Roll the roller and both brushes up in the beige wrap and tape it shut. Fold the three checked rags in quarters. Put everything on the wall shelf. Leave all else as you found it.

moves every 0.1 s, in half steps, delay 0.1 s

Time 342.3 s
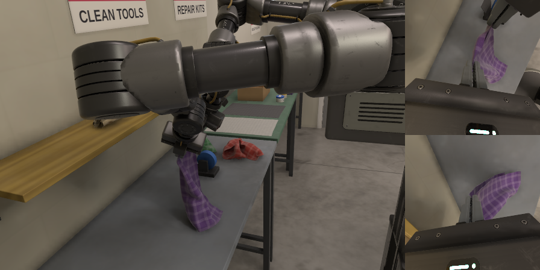C522 R483599476458590514583544465002e524500512 L473598452477575562592538489004e467522354

R462526515503500505500 L462524515
R463526517501500504500 L463526515501498504500
R463528517501500504500 L463526517501496504500
R463528517501500504500 L463528517
R463528515503500505500e496526494 L463530515503498503500
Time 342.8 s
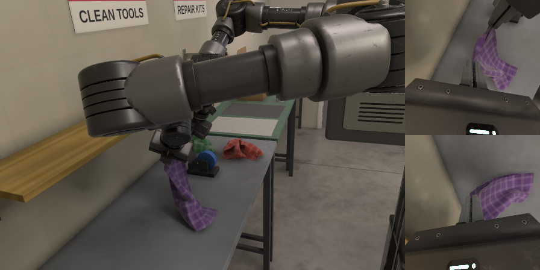C522 R472607480455588515581548466002e523508513 L462605456473574562591541492004e467528357

R464530514503500505500e494528492 L464532514503498505500
R465532512502500507500e496538499 L467534512503498505500
R467532512e499546508 L467532512503498505500
R470536515501500504500e502548507 L468536513501498504500
R472536514503500505500e499538497 L470536513501496504500
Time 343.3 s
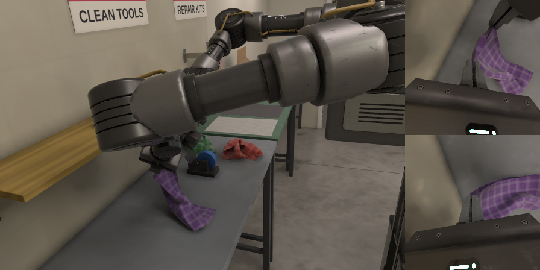C522 R462615483451586517579551466002e523518513 L453614460469571563590544494004e469536360

R470538513503500505500 L471538512
R469536511501500504500e501542492 L471534512503498503500
R472538510501500504500e504548499 L472538510503498503500
R475538511503500505500e504544495 L473538510501498504500
R475540513503500505500 L475540511501498504500
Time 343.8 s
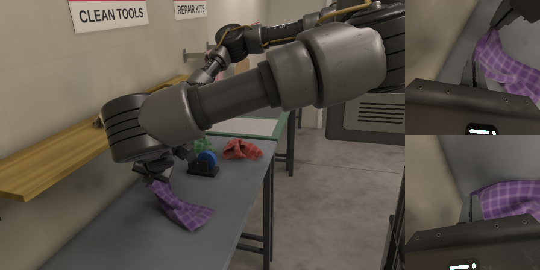C522 R454626487448584518577555467002e523530511 L445625463466570563589546497004e471543366

R475542511501500504500 L475540511
R478542510501500504500e506546487 L476544509501498503500
R479542508e507552485 L476542509
R479542508501500503500e508548482 L479542508501498503500
R480542508501500504500e506544477 L480542508501498503500
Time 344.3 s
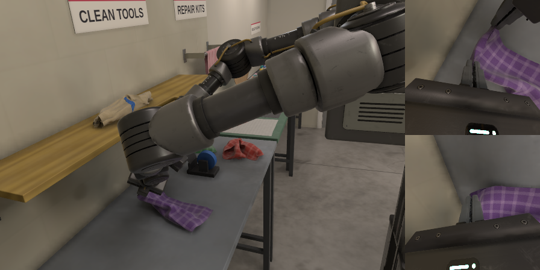C522 R448637490446582519575557468002e525542506 L438636466464569563588548498004e475552373

R485532506 L485532506
R491520503 L492520504
L496510501499498502500
R500502500
hold
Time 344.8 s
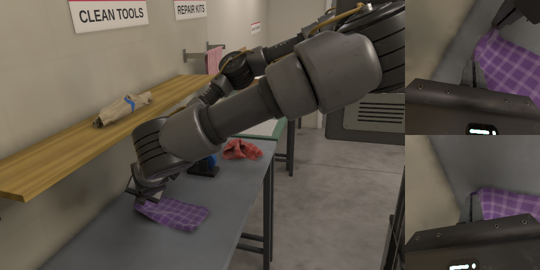C522 R445644491445581519574558468002e525547502 L435643467462568563587549500004e477556376

hold
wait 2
L498500499
R499500502
hold
R500500500
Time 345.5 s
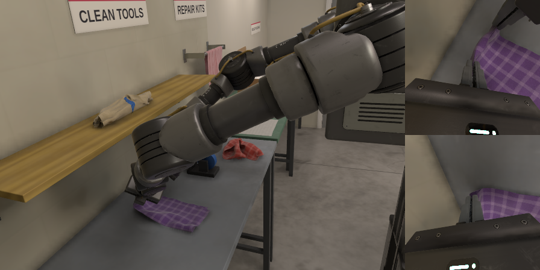C522 R444644491445581519574558468002e525547502 L435643467462568563587549500004e477556376

hold
hold
R503494497 L503494499
R508486496500502500500 L506486496500502500500
R513478492 L511478493
R516472489501502498500 L518472491500504500500
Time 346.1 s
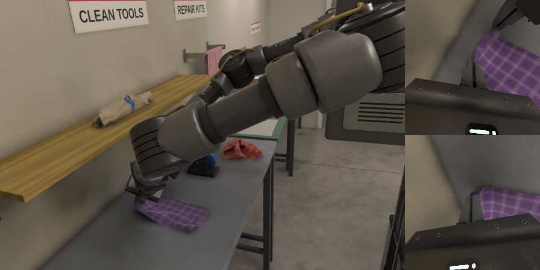C522 R446641490445581519574558467002e525545504 L436640466462568563587549499004e476554374

R520470485501502498500 L521470488501504498500
R522470484501502498500 L521472486499504497500
R526476483499502497500 L524476485499504497500
R526478483499502497500 L526478485
R529482482499502497500 L529482482499504497500
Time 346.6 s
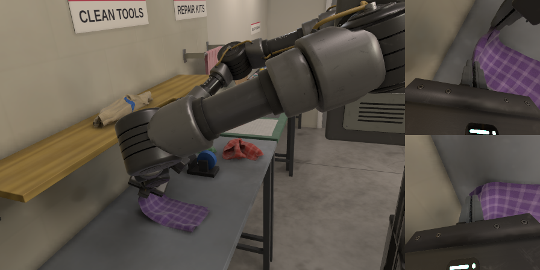C522 R452634486447582520575557466002e525539508 L442633463465569564588548496004e473548367

R532484481499502497500e498480508 L532484481
R532486481499502497500 L532486481499504497500
R532490479 L530490480e494484479
R532494479499502497500 L532494481501502498500
R533500481 L532498481501502498500
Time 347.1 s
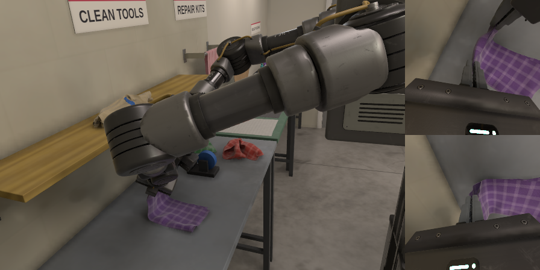C522 R461631480449583520575555464002e524536510 L450630457468570564588546493004e471545360

R534504480501502498500 L532502481498504499500
R533508477501502498500 L532506481498504499500
R533510477 L532510479
R532512481 L530512478
R530514480498502499500 L530516480500502500500
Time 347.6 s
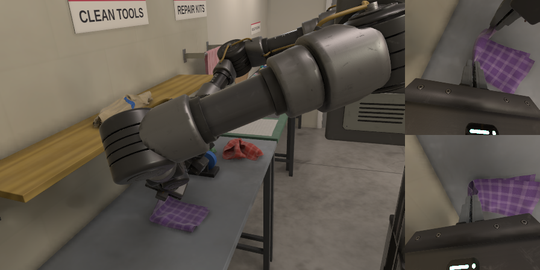C522 R470633475450584520576554463002e525539509 L459632452470571564589545491004e472546355

R529516482 L529518482
R529520482e499512485 L526520483500502500500
R526524483502502501500e499518483 L526522485
R525524483e502524482 L524524485
R525524483 L525526483
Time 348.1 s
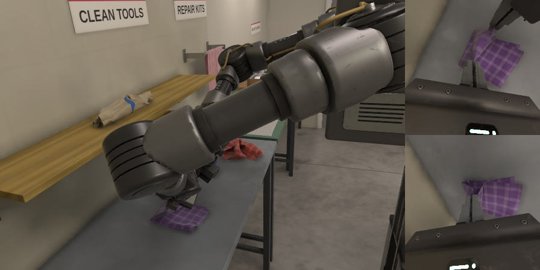C522 R477639470450584521575554462002e525544506 L466637447471571564589545490004e473551351

R524526485501500503500 L524526485501502503500
R526528485501502503500 L523526487
R523528487 L521528486501500503500
R519528487501500503500 L519528487501498503500
R514524490 L516524490
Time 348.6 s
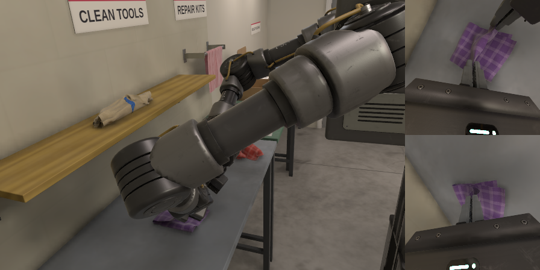C522 R483646466449583522574555462002e527551502 L472645443470570565588547490004e477557349

R510516495 L510516495
hold
hold
hold
hold
R503502499 L503502499
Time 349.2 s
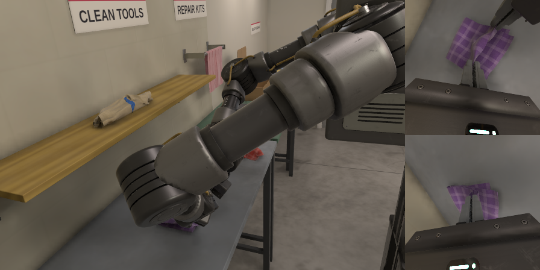C522 R485648465449583522574556462002e527553502 L473647443470570565588547491004e478559348

R503504497 L505504497
R507508498501500503500 L507508498501498503500
R509510497 L509510497
R512510495499500502500 L512510495
R509510497499500502500 L510510495
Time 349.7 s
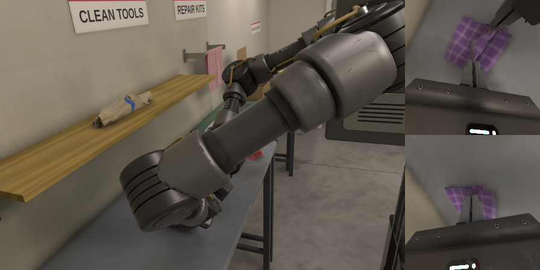C522 R487650465448582523573557462002e528555501 L475649442468569565587548492004e479562348

R507508498 L508508496
R505506497499500502500 L507506498501498503500
Re497498495
L502500501500500500500
hold
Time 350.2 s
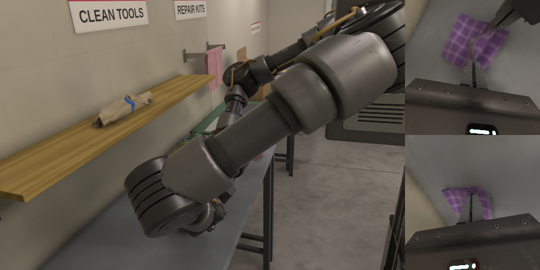C522 R488652464447582522572558462002e528555500 L477650441467568565587548493004e480563348

hold
R502498501500500500524 L501498498500500500522
R504496499 L503498499
L504496499
R503498497
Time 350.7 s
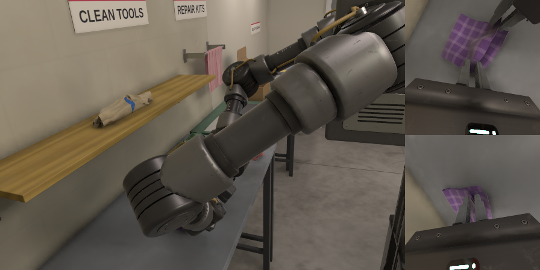C522 R488651464447582522573557462026e528555501 L477650441468569565587548493026e480563348

R503498499 L503498499
R503498499 L503498499
R502498501 L503498499
R503498499 L503498499
R507494498 L508496496
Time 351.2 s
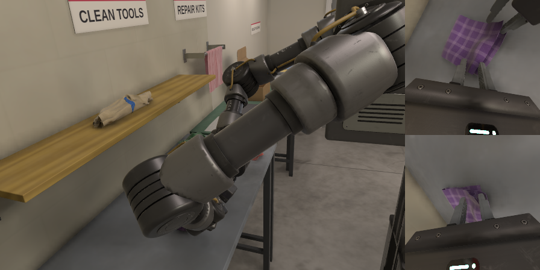C522 R489651464447582522573557462026e528555501 L478649441468568565587548493026e480563347

R511492497502500501506 L511492493500500500506
R520488496 L519486487e497492491
R528482492500500500509 L525482483500500500509
R531476495 L523478482
R527474500500500500510 L517474480
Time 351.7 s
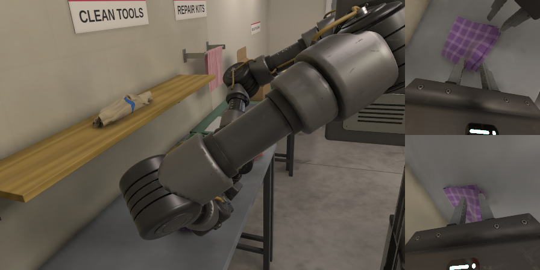C522 R495646463447582522573558462035e529556501 L483646437468569565587548493035e479561344

R523472506e499492504 L513468481
R518470508e490478499 L508468482
R518468510e482466492 L506468483
R515468511e480462489 L506470483500500500503
R512476508e483466488 L504476487
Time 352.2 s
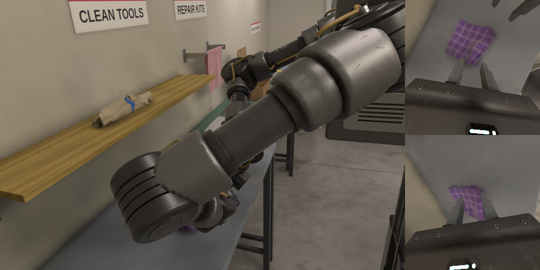C522 R500638465446581522572558463036e526550501 L485637432468569565587548493035e478556337

R509484505e489476488 L502484492
R505492504e494488494 L501492496
hold
hold
hold
hold
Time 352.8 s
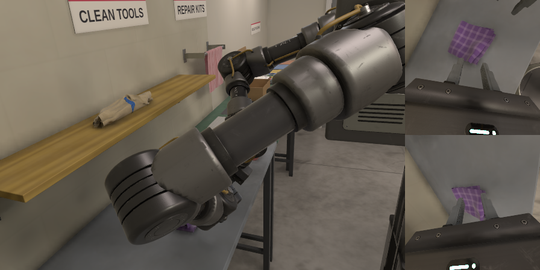C522 R501636466447582523572558463036e524547499 L485635431468569565587548493038e478555336

hold
R505492510501496498503e494478506 L503502505496504501500
R511482525501488496500e491454520 L503504511492508499500
R518468548504480493500e499444554 L500508519485514499500
R528458564506472489500e514440587 L498510525479518499503
R531454571506468487500 L501510530475520498500
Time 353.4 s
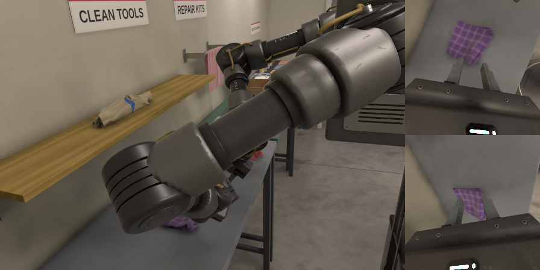C522 R504631472447583519578556472039e524536510 L485636434473574562586547482038e474550344

R533456572508468490500 L501510528475518498504
R535460573509470490500 L501510523478516497500
R536466569510470489500 L500510519482510496505
R537472567513470487500e575482606 L500510519484506497500
R538478569514470488503e582492596 L502510520485504495500
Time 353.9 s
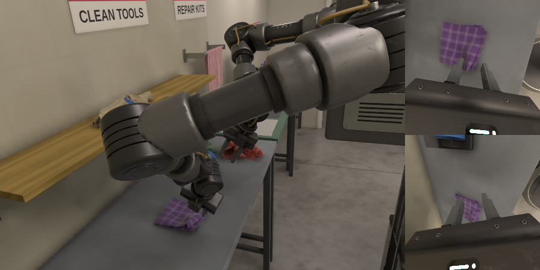C522 R513620492452587511588548501039e539525539 L485639440482585550584540462043e471543361

R540484572516470489500e578488584 L502510520487500496500
R540486572516470490500e581482573 L500510519487498496500
R541486568516472490500 L503510518487498494500
R543486569516472489500 L501508515489498494500
R541488568516470489500 L501510515489498494503
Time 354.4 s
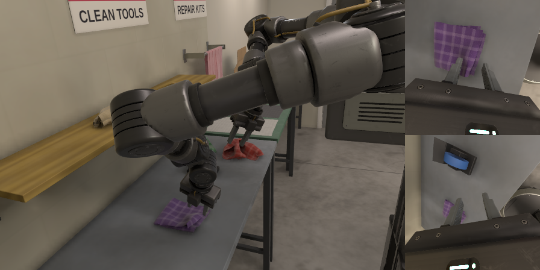C522 R524616511458590512587537532042e561520559 L486642446487591539585530458043e471541373

R540488570516470490500 L501510515489498494500
R542492571516470490500 L501510515490498497500
R540494570514470490500 L502510513490498497500
R539496567513470492500 L501512511493498496500
R537498567513470492500e599494526 L501514509495498496500
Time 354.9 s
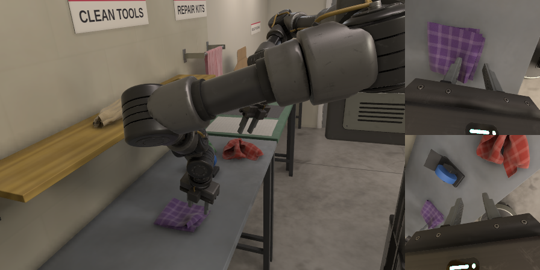C522 R535613530463592514577522560042e589519571 L486645450490595530587523457046e473542382

R539502567513468492500e598492517 L501516504494498498500
R538502565511468491500e595498512 L501514504494500498500
R540504566511468491500e592504507 L499516504494500498500
R539504567511466493500e588500501 L500516506496500499500
R538506565509468492500e581504497 L500516506496500499500
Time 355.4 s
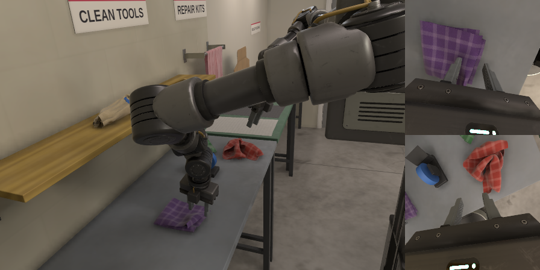C522 R545614548466593513557509582042e614518574 L486650451492596525588519457046e475545387

R536504562509470490500e568510493 L499512504497498497500
R530504550509476492500e550506495 L499510502497498497500
R519502533506484496500e530502497 L502510501
R507500517503492499500
hold
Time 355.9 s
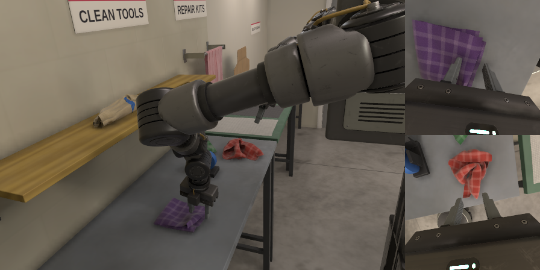C522 R553615562469594512538501592042e626519573 L486652452494597523589516457046e477546389

hold
R501498498
L500500500
L500504500
L500508500
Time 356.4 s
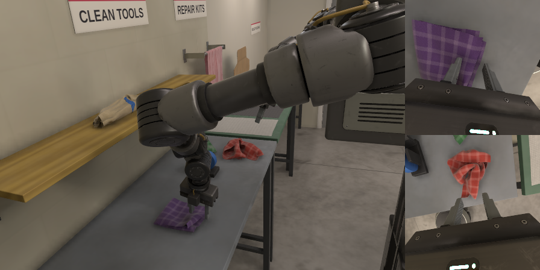C522 R553615562468594512538501593042e626519573 L486652452494597523589516457046e477546389

L500510500
L500510500
hold
hold
hold
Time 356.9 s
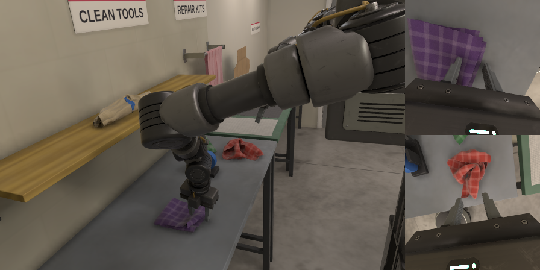C522 R553615562468594512538501593042e626519573 L486655452494597523589516457046e478548390

hold
L498502499
L498504499
L501506498
hold
L500504500
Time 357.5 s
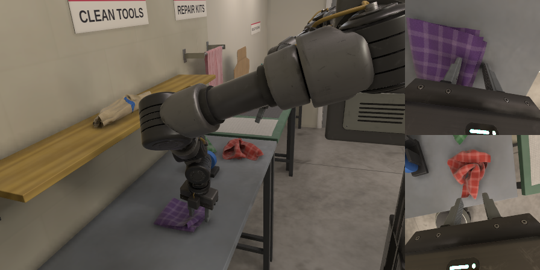C522 R553615562468594512538501593042e626519573 L486655452494597523589516457046e478548390

L500506500500500500495
L500506500
L497506501500500500491
L492504504
L491504503499500502496
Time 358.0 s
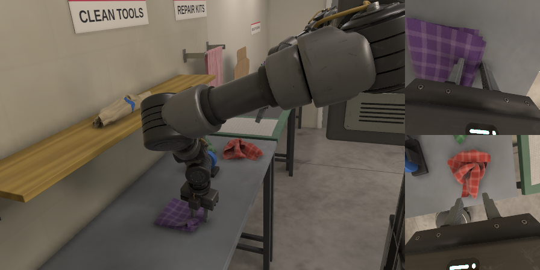C522 R553615562468594512538500593042e626519573 L486656452494597523589515457037e478549390

L490504505
L492504504500500500494
L492504504502500501500
L495502503502500501495
L492504504
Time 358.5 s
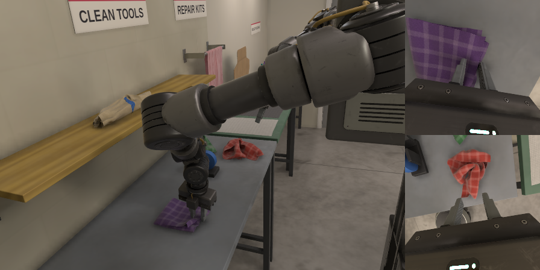C522 R553615562468594512538501593042e626519573 L484656453494597522589515457023e478549390

L494504504499500502495
L492504504
L495504503500500500495
L495504503
L495504503502500501493
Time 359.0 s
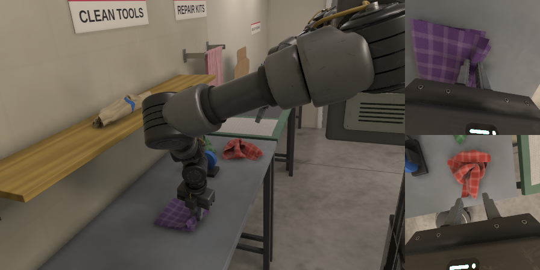C522 R553615562468594512538501593042e626519573 L483656454494597522589515457014e479549391

L493504502502500501493
L491504501500500500494
L491504503500500500494
L492504504500500500494
hold
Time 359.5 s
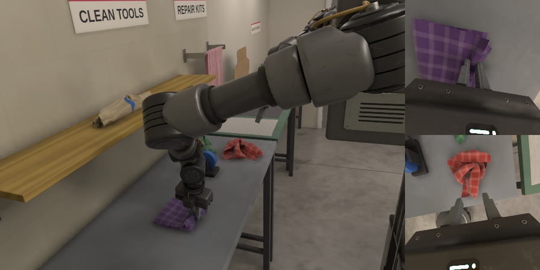C522 R553615562468594512538501593042e626519573 L481656454494597523589516457013e479549392

hold
L498504499
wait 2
L498498499
L497492501
L496484501
L496474501
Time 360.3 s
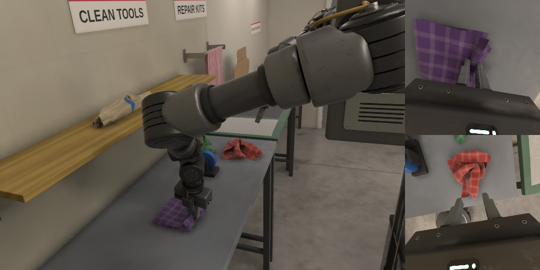C522 R553615562468594512538501593042e626519573 L481655455494597523589516457013e478547391

L494470500
L493470502
L491472501
L489472503
L489472501
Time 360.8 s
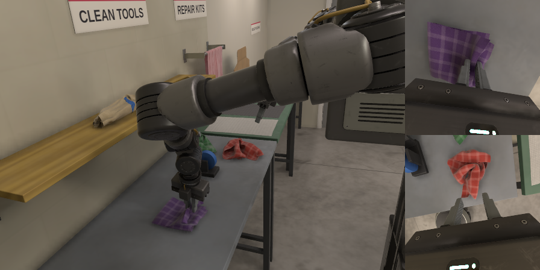C522 R553615562468594512538501593042e626519573 L479648455493597523589516457013e476542390

L489472501
L492478499
L496486501
L497492501
hold
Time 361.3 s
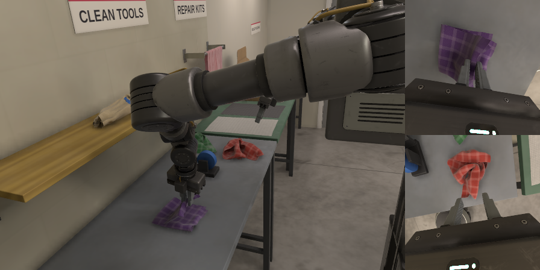C522 R553615562468594512538501593042e626519573 L476642455494597523589516457013e474538390

hold
hold
L503504499499500502500
L507510498503500505500
L512518495505500510500
L515522494506500513500
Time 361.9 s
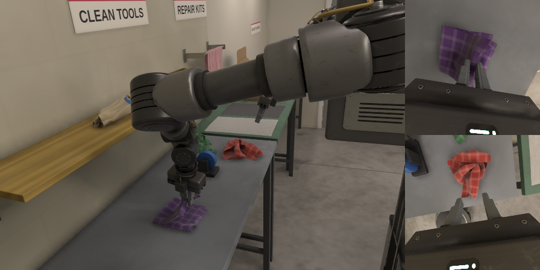C522 R553615562468594512538501593042e626519573 L477643455491597524588519457013e475540389

L517524493506500515500
L516526495506500515500
L516528497508500513500
L513528498508500513500
L509522497505500510500
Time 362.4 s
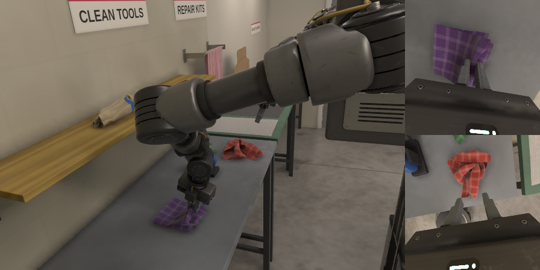C522 R553615562468594512538501593042e626519573 L482650454479593529585532459013e477547388

L505514497504500508500
hold
hold
hold
L503498499500500500521
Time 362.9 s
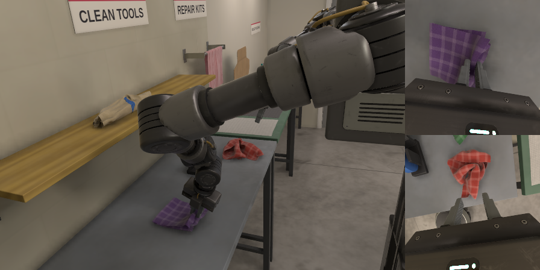C522 R553615562468594512538501593042e626519573 L482653454474591532583537460013e477549388

L504496499
L504496499
L503496499
L503496499
L503496499
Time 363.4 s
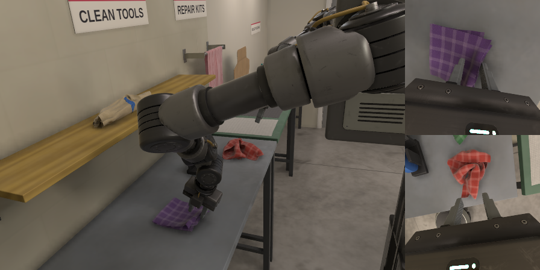C522 R553615562468594512538501593042e626519573 L483652453474591532583537460034e477548387

hold
L501496498500500500503
L506492496
L510484495500502500507
L503472497502502492500
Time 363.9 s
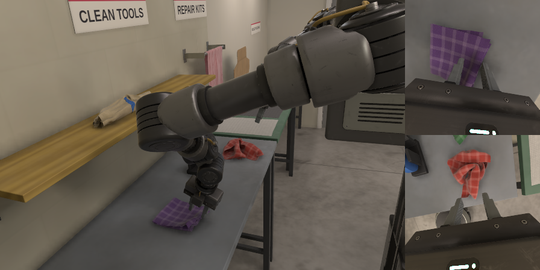C522 R553615562468594512538501593042e626519573 L485650453475591532583537459041e476547387

L490464499505500485500
L476464503506500481500
L467470506507502477500
L463472509508502475500
L460474512508502475500
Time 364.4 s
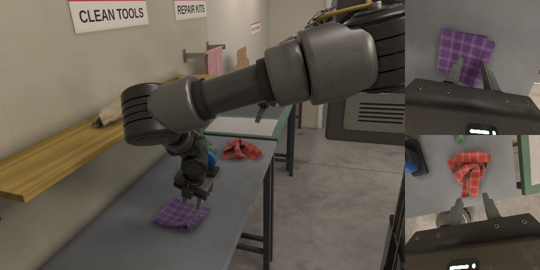C522 R553615562468594512538500593042e626519573 L479641454492592537588524460041e472540379

L457484515510502476500
L456496517509502478500
L455508517508500482500
L458514520509498484500
L458518520509498484500
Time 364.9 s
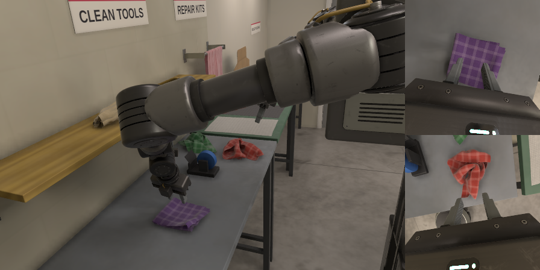C522 R553615562468594512538500593042e626519573 L467641459509589545592510461041e472542378

R500500500 L460516520509498484500
L467512517508498490500
L480508508504500493500
L491504503
hold
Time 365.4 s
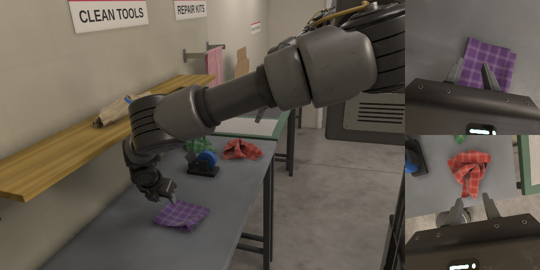C522 R553615562468594512538501593042e626519573 L459644462518585550592503462041e475547383

hold
hold
L498502499
L497508501501500498500
L496514505503502497500
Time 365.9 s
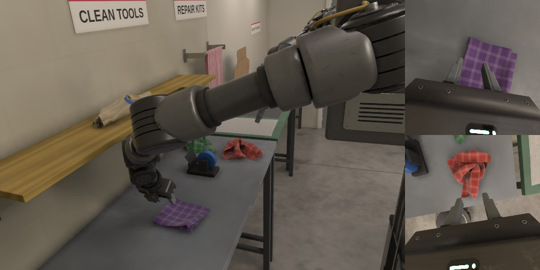C522 R553615562468594512538501593042e626519573 L459645462518585550592503462041e476548384

L494518506503504497500
L492520504504504495500
L492520504504504495500
L494522504503502497500
L496520505
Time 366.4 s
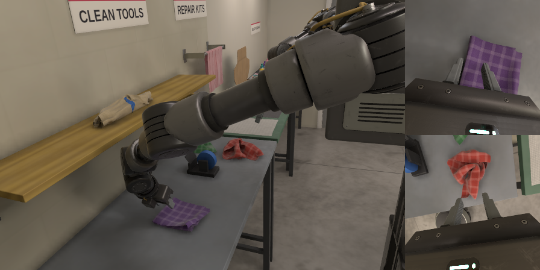C522 R553615562468594512538500593042e626519573 L457650464523582552591501459041e481554390

L499518502
L498510499
L500506500
hold
hold
